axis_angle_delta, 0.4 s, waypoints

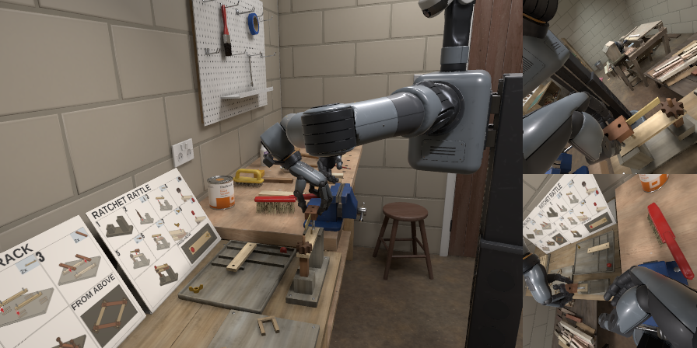R 367 31 210, -60 74 -29, 64 23 -73, 23, tips 17 27 123, 25 67 125, 6 67 124, -14 67 121. L 351 242 157, -1 0 -100, 97 23 -1, 26, tips 17 -26 123, 25 -68 124, 6 -68 124, -13 -42 56. Base. Camera -35 1103 538, 52 -81 -28, -85 -53 -5

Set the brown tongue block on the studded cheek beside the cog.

right position: 0.0 0.0 0.0; rotation: -0.19 -0.83 -0.53 0.4; gripper: 2.3; thumb: 0.0 0.1 0.0; index: 0.0 0.0 0.0; middle: 0.0 0.0 0.0; ring: 0.0 0.1 0.0
left position: 0.0 -0.1 -0.9; rotation: 0.60 0.36 -0.72 1.0; gripper: 1.1; thumb: 0.4 -3.0 -1.1; index: -0.1 1.5 -0.4; middle: 0.0 1.6 -0.6; ring: 0.0 0.0 0.0
base: 0.0 0.0 0.0
